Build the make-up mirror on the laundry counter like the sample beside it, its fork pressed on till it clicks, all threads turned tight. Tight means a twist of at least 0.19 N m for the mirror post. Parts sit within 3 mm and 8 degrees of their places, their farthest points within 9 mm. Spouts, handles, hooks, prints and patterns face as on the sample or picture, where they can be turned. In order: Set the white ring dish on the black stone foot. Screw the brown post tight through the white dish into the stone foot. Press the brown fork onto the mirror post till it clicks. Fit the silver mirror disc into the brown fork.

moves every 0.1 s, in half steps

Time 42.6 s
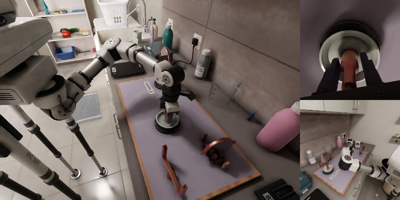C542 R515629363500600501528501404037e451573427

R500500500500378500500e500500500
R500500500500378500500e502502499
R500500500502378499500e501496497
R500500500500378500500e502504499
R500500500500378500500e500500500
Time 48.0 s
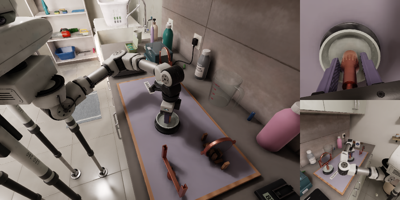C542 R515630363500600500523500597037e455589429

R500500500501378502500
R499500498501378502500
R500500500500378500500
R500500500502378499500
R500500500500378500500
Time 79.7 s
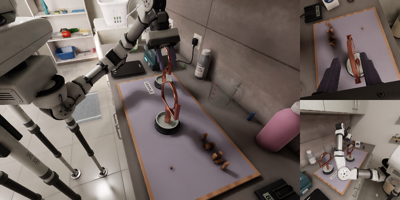C542 R512567370522576439405502468036e446589436

hold
hold
hold
hold
hold
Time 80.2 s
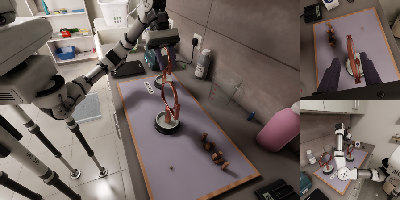C542 R512567370522576438405502468036e446589436

done
